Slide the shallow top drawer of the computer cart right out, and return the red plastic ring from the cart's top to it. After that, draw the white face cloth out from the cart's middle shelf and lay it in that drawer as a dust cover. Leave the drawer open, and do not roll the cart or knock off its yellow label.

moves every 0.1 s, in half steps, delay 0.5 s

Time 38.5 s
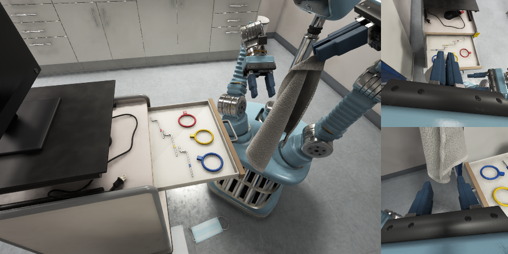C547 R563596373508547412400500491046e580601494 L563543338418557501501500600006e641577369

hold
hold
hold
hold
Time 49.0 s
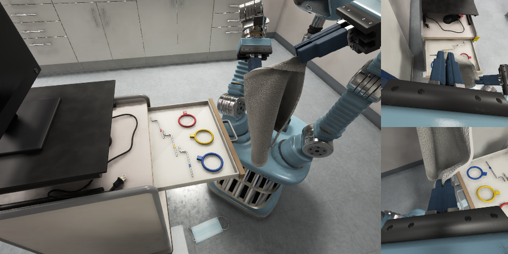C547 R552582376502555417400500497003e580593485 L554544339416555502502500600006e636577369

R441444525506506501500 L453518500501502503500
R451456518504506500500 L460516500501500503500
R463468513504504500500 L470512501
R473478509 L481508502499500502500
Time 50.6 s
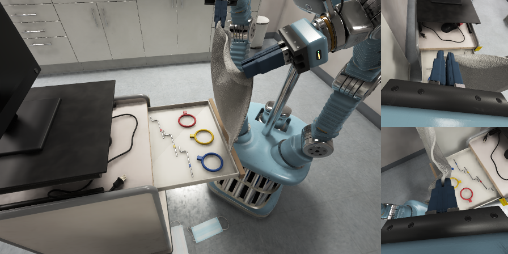C547 R524554394495565424400500507003e560581468 L531553339414552503504500600006e626578372

hold
hold
hold
hold
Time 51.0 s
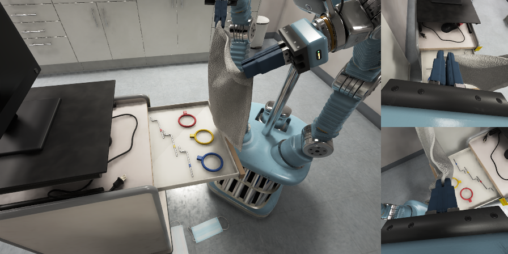C547 R524554394495565424400500507003e560581468 L531553339414552503504500600006e627578372

hold
hold
hold
hold
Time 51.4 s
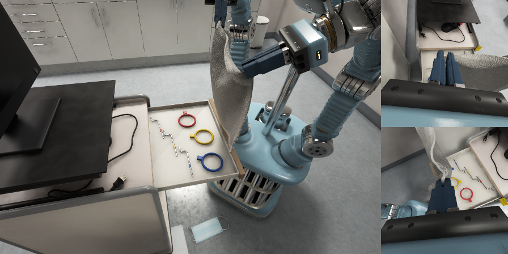C547 R524554394495565424400500507003e560581468 L531553339414552503504500600006e627578372

hold
hold
hold
hold
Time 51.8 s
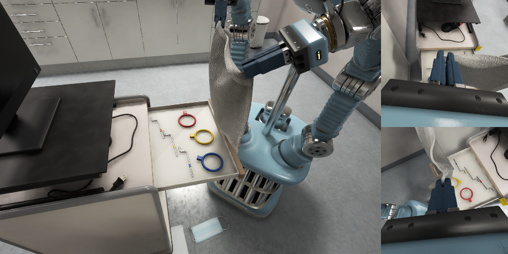C547 R524554394495565424400500507003e560581468 L531553339414552503504500600006e627578372

hold
hold
hold
hold
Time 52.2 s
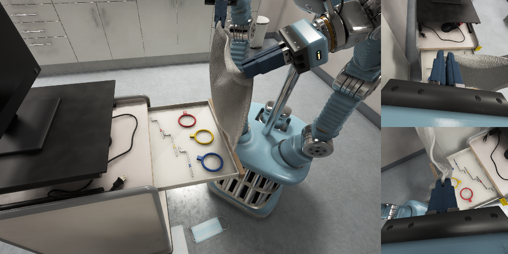C547 R524554394495565424400500507003e560581468 L531553339414552503504500600006e627578372

hold
hold
hold
hold
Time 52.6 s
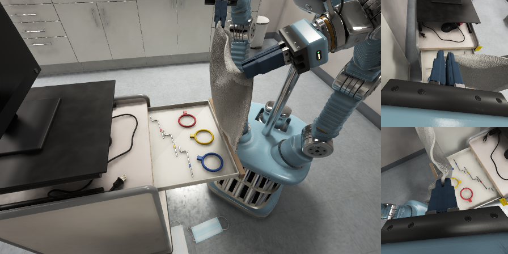C547 R524554394495565424400500507003e560581468 L531553339414552503504500600006e627578372

hold
hold
hold
hold
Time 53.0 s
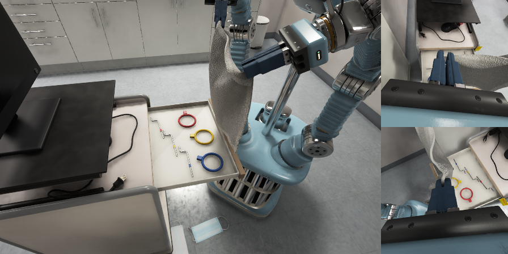C547 R524554394495565424400500507003e560581468 L531553339414552503504500600006e627578372

hold
hold
hold
hold
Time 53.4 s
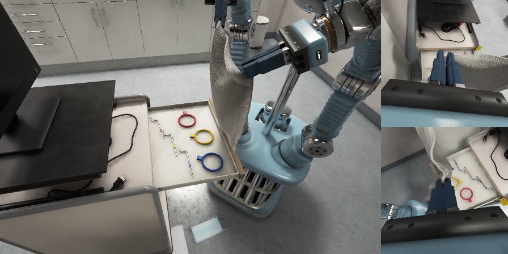C547 R524554394495565424400500507003e560581468 L531553339414552503504500600006e627578372

hold
hold
hold
hold
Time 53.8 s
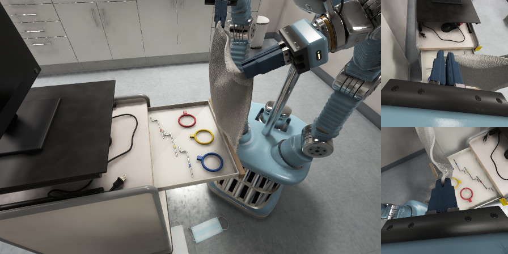C547 R524554394495565424400500507003e560581468 L531553339414552503504500600006e627578372

hold
hold
hold
hold
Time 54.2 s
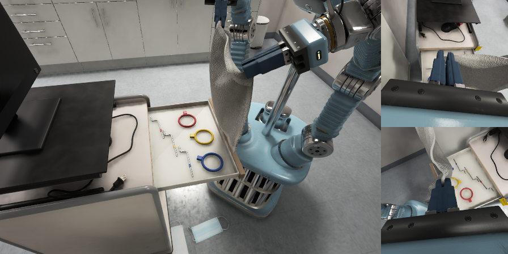C547 R524554394495565424400500507003e560581468 L531553339414552503504500600006e627578372

hold
hold
hold
hold
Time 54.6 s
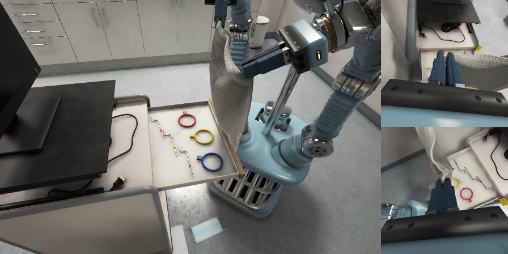C547 R524554394495565424400500507003e560581468 L531553339414552503504500600006e627578372

hold
hold
hold
hold
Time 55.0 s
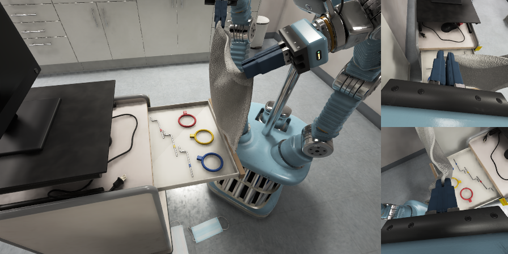C547 R524554394495565424400500507003e560581468 L531553339414552503504500600006e627578372

hold
R499504502500502500500 L497506501
R493516501502504501500 L493518501499498497500
R485538499503508499500 L484538501500498496500
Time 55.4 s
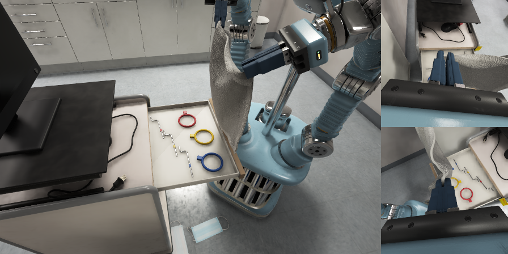C547 R524554394495565424400500507003e560581468 L531553339414552503504500600006e627578372

R477554498504512500500 L478554500501496494500
R470570498504514500500 L472570498499496493500
R465578499506516501500 L469578496499496493500
R464586496504516500500 L465584494500496491500
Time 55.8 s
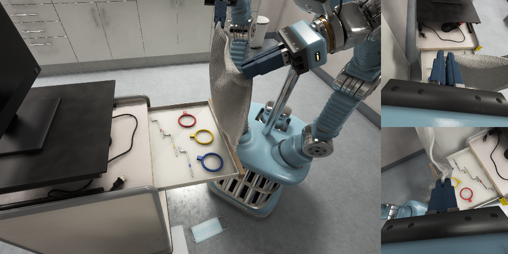C547 R523555394494565425400500508003e561582469 L530555339415552503503500600006e628578373

R461586492504516500500e524512519 L463586493500496491500
R455584491505514498500 L458586491500496491500
R447582490505514498500 L452584488499496493500
R439580488504514500500 L444580486499496493500
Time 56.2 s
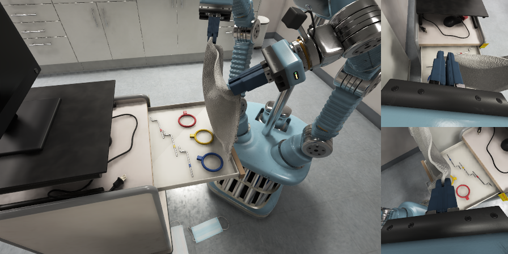C547 R518566394489567427401500515003e566583473 L525566338417556501501500600006e629577375

R434578485504516500500 L442578487501496494500e447514499
R429578485505516498500 L438578485502496492500
R429578485505516498500 L438578485502496492500
R431576486504516500500 L438576485499496493500e426528506
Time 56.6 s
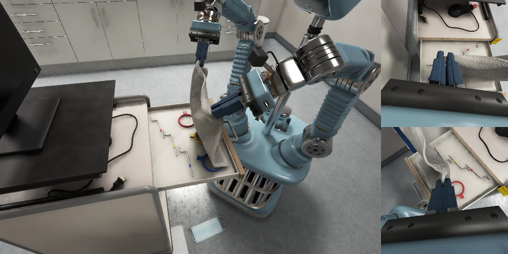C547 R509584392483570431403500524003e571586476 L517584337420561499499500600006e627578378

R434574485504516500500 L440576486499496493500e426532506
R437572487504514500500 L444572488499496493500e425538508
R439570488504514500500 L444570486501496494500e428540502
R444564488503514499500 L448564488501496494500e436540495
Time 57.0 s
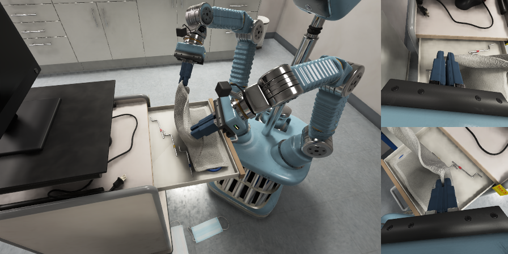C547 R494603389476573436406501535003e568584473 L503602334424565497496500600006e613582378

R450558489504516497500 L454558489501496494500
R460546491505516498500 L461546492501496494500
R471532495504514500500 L472532493501496494500e453538500
R481518497503510499500 L482520496501496494500
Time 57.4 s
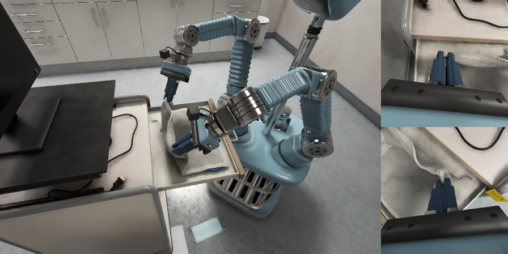C547 R481618386471575440410500544003e562582468 L491618331428569495493500600006e598589380

R489510499501508498500 L489510499
hold
hold
R503496499
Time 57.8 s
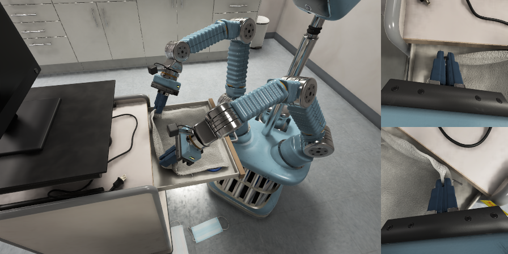C547 R472628385467577445414500552003e557580464 L483628330431572494491500600006e590594378

hold
hold
hold
R502496501500500500519 L503498499500500500516
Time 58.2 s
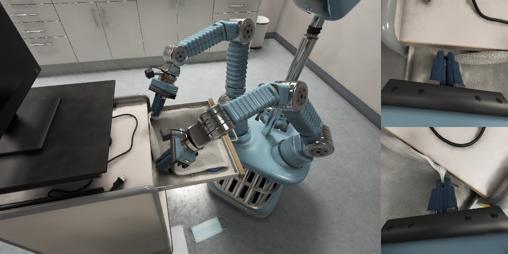C547 R470630384465578447417500556003e556579462 L481630329433574493490500599006e585599378

hold
hold
hold
hold
hold
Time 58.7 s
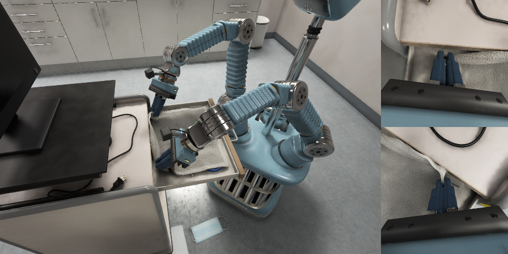C547 R470630384465578447417500555003e555579462 L481630329433574493490500599007e585599378

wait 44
R503492504 L505492503
R507482508 L512482503
R514462518499500502505 L522462504500500500504
R520438528 L536440504
R524416534500500500514 L546418507500500500515
R526400537 L551400505
R526394537500500500515 L550394507500500500515
